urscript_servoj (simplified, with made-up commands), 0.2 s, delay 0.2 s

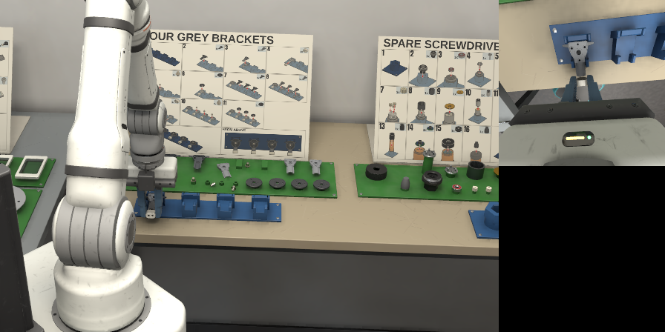R joints -38 25 136 0 20 -4, 349 221 34, 0 0 -100, 67 -74 0, 20. Torso joints 480. Base. Camera -545 -913 1024, 62 59 -52, 70 -71 2
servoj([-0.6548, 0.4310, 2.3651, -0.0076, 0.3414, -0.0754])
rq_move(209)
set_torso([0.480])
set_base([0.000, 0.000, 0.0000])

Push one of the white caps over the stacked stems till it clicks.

servoj([-0.6544, 0.4362, 2.3558, -0.0070, 0.3448, -0.0762])
rq_move(232)
